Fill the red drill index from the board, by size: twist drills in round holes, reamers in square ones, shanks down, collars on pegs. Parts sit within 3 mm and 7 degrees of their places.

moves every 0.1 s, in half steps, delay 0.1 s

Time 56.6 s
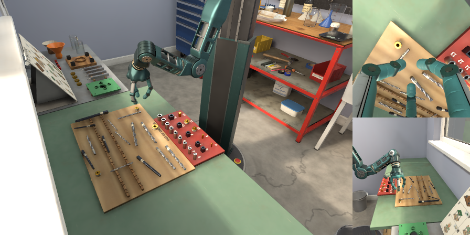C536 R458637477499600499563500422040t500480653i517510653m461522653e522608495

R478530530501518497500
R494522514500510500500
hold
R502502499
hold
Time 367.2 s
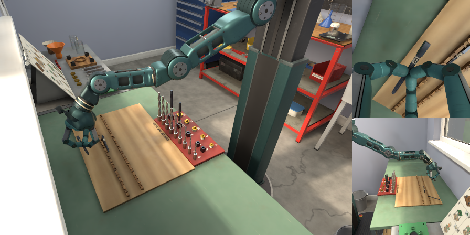C536 R420642400490599493578512561004t500485637i506504637m494504637e500582440

R500462500e500462500
R500464500t500514490i484491484m515491485e500462500
R500466500e500462500
R500472500t500515490i483490483m516491484e500460500
Rt500516489m517490483e501470501
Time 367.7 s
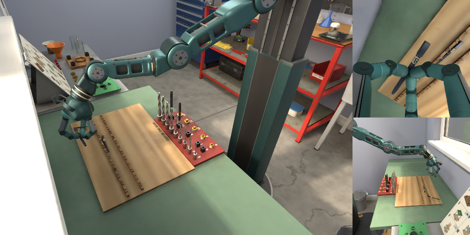C536 R420632400490599493578512561003t500485636i506503637m494504636e500572440

hold
hold
hold
hold
R501506516515486507500
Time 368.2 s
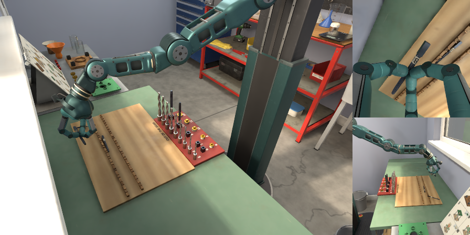C536 R420631400490599493578512561003t500485636i506503637m494504637e500568440

R502514534531470515500
R502518548549452522500
R499514557560440525500
R494506558570432527500
R493498554573428527500
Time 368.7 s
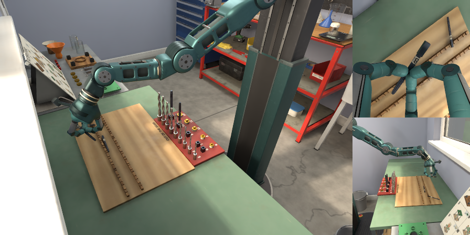C536 R419635412470593523549494587003t500485636i506503637m494504637e505575440

R493488542574424526500
R494484534574424523500
R495478521573424519500
R501478510573422516500
R506480497573422513500
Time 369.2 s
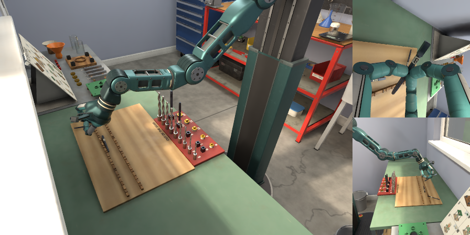C536 R416630421429558539493439579003t500485636i506503637m494503637e515587441

R513486490575422509500
R522490482575420503500
R527498477575420500500
R534508475574420496500
R543518475572420492500
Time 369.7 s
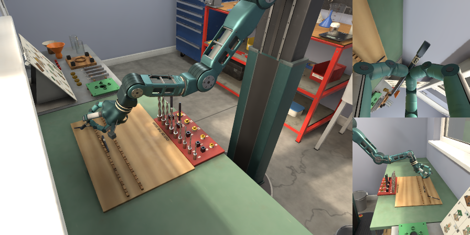C536 R421627417407537507464407504003t500485636i506503637m494503637e525596444

R551528478572422486500
R557538481573424480500
R560546490571424476500
R562550499571424470500
R565552510571424468500
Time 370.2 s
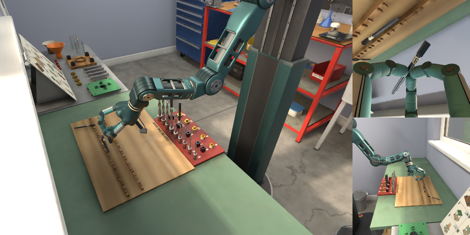C536 R436637412423559474477437425003t500485636i506503637m494503637e532601446

R567552518570426463500
R571550534569428456500
R573544544568432452500
R570536552563438453500
R564528555556446455500
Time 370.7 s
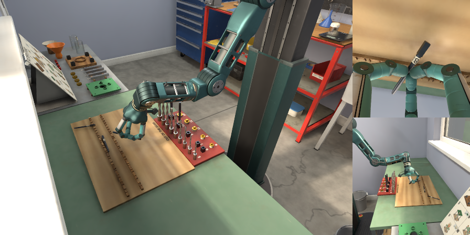C536 R456651420469594487526495403003t500485636i506503637m494503637e534602446

R550522546543460464500
R535520533530474474500
R519512517514486486500
R506504506
hold
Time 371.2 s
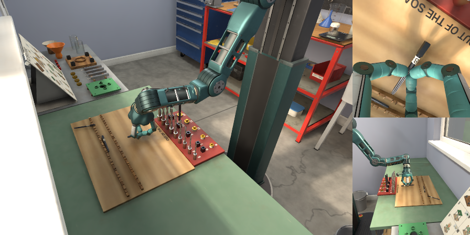C536 R466656430493599510552512415003t500485636i506503637m494503637e535602445

hold
R500512500501500499500
R500524500
R499524499
R499518499
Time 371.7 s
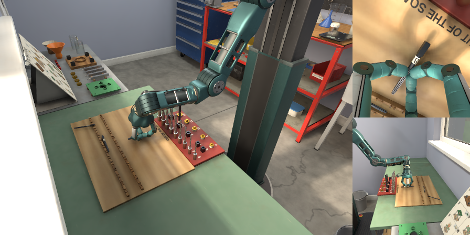C536 R466659430494599511552512415003t500485636i506503637m494503637e534602445

hold
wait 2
Rt500514490i485491484m515492485
Rt500508495i494497492m506497492
Rt500500499i505503498m495503498
Rt500497500i509505500m491505500
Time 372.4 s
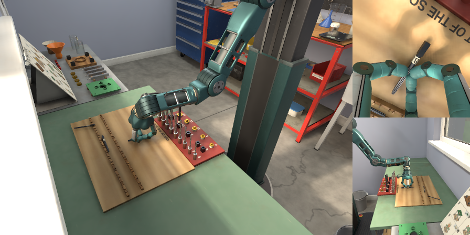C536 R466661430494599510552512415003t500485636i506503637m494504636e534601445

Ri510506501m490506501
Rt500497501i508505501m492505501
Rt500499500i503502500m497502500
hold
Ri499499500m501499500
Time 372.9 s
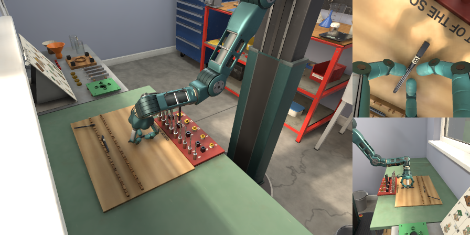C536 R466661430494599510552512415021t500482636i516509636m484509636e534601445

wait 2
R500472500
R497446497497504503500
R486448480480522508500
R474468461461542515500
R461484451447562520500
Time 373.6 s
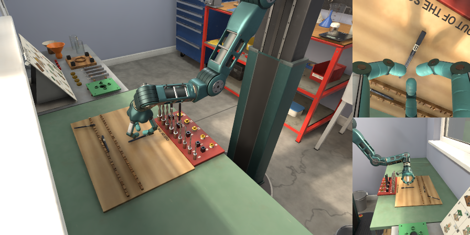C536 R464652427490600501542505409020t500482636i515509636m484509636e534601445

R453492448442574520500
R449494458440582516500
R448488469443588513500
R451486483449592507500
R453486495452594502500
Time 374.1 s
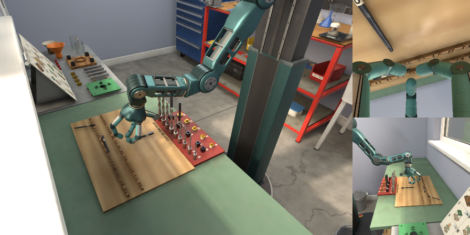C536 R451649415463587469476459412020t500482636i515509636m484509636e528598447

R460486508456596495500
R469490516461596491500
R478492524465596484500
R489496529467596477500
R502498531471596470500
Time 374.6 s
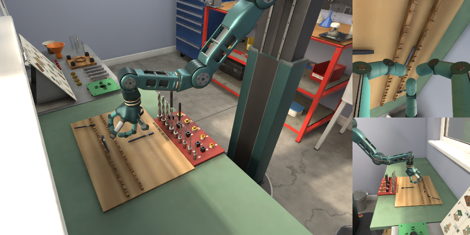C536 R442646418446582481420443481020t500482636i515509636m484509636e522595449

R513502531475594463500
R526500527478592457500
R536498523481590451500
R545498518486580450500
R545496512488570453500
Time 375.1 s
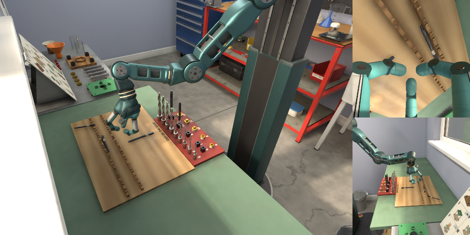C536 R449646426473596501424478561020t500482636i515509636m484509636e515592453

R539498507491554459500
R528502503494536470500
R516502502498518483500
R506500500
hold
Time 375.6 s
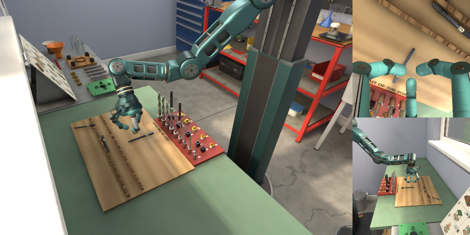C536 R457646427500600500448500585020t500482636i515509636m484509636e513590456

hold
R499524499
R499546499500498500500
R499552499
R499546499
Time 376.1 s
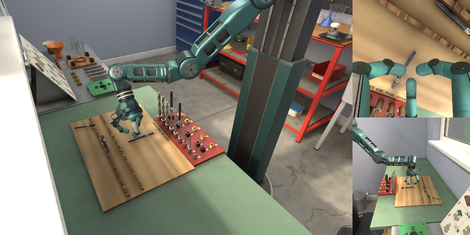C536 R457652427500600500447500585020t500482636i515509636m484509636e512589456

R499540499
R500530500
R500522500
R500516500
hold
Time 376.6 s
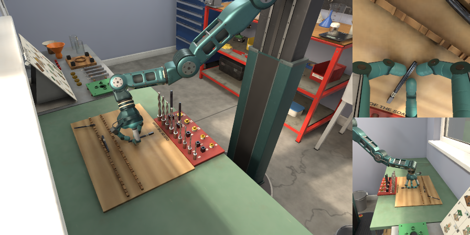C536 R457661427500600500447500585020t500482636i515509636m484509636e510587455

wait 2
Rt500502500i498499500m502499500
Rt500504500i496498500m504498500
Rt500504500
Rt500504500i496498500m504498500
Rt500504500i496498500m504498500
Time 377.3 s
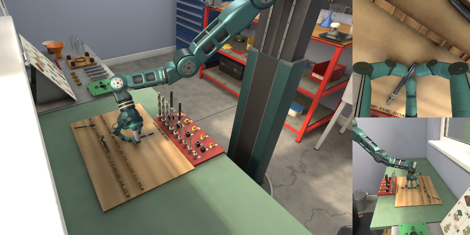C536 R457661427500600500447500585013t500485636i512507636m487507636e510587455

Rt500499500i500500501m504498500
R500502500i501500500m504497500
Rm505497500
Rm505497500
Rm505497500
Rt500503498i496498497m503498497
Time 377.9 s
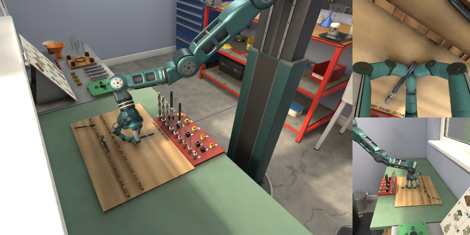C536 R457661427500600500447500585009t500484637i512507637m492505637e510587455

Rt500504498i495497497m503498496
Rt500505498m503498496
hold
hold
R496478496497500503500
